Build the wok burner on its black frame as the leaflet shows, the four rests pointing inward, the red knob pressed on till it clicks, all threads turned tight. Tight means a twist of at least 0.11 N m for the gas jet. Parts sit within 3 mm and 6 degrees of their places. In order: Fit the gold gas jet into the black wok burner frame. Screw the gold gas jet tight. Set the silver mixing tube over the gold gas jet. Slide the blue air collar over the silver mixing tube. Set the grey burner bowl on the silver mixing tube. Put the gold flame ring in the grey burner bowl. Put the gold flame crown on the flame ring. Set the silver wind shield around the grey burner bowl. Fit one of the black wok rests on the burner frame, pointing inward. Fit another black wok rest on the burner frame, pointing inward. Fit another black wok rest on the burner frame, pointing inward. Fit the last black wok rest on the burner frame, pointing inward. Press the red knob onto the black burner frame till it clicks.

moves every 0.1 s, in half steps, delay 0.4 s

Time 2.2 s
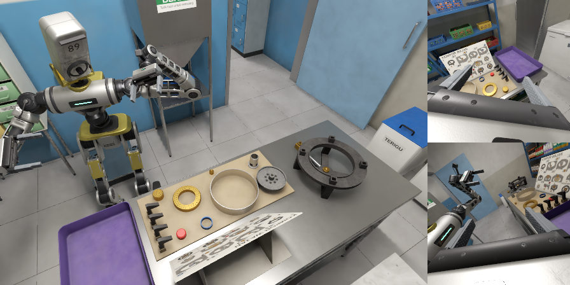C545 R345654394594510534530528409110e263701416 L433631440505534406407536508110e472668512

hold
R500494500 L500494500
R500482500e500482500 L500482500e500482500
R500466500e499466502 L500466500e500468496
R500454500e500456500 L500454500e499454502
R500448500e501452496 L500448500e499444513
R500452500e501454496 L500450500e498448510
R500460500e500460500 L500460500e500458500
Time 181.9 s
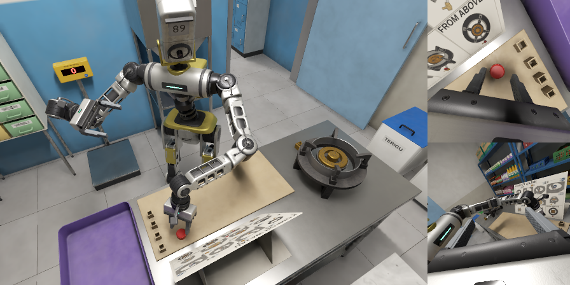C545 R410636410597510480478528407110e352682471 L465721350491597476407500536054e528669407

L503520499501498503500
L503534499
L503540499
L500536500
L500526500
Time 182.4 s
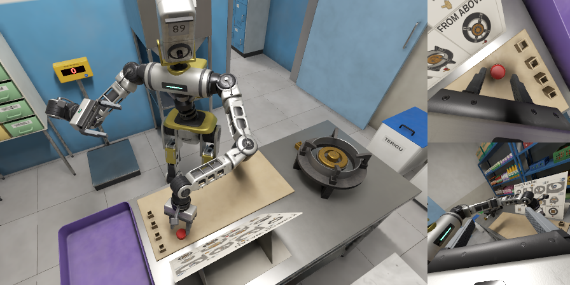C545 R410636410597510480478528407110e352682471 L465723350491597476407500536054e528669407

L500514500
L500506500
hold
hold
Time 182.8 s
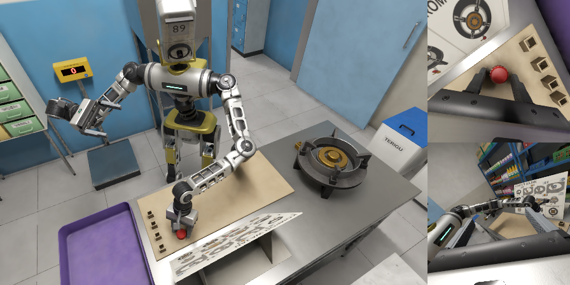C545 R410636410597510480478528407110e352682471 L466731350490597476406499535054e527672409

L500500500500500500460
L500500500500500500460
L502500501500500500463
hold
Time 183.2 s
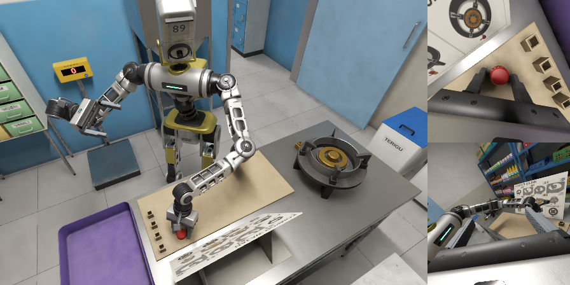C545 R410636410597510480478528407110e352682471 L466732350490597476406499535054e527673409

hold
L504488501500498500500
L510474506500496500500
L536470522500490500500
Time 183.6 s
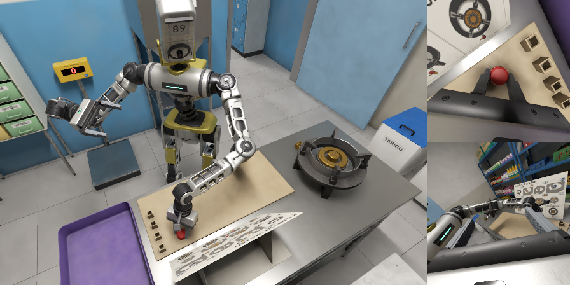C545 R410636410597510480478528407110e352682471 L466732350490597476406499535036e527673409

L563476541500486500500
L581484552500484500500
L587490559503482499500
L588494561503480499500
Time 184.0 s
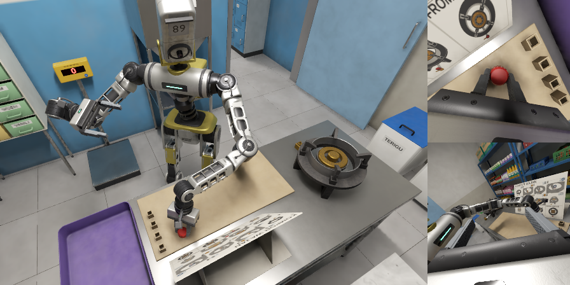C545 R410636410597510480478528407110e352682471 L470728352491597475405499531036e532671410

L588494561500480500500
L588494561500480500500
L587494563502480501500
L586494565502480501500
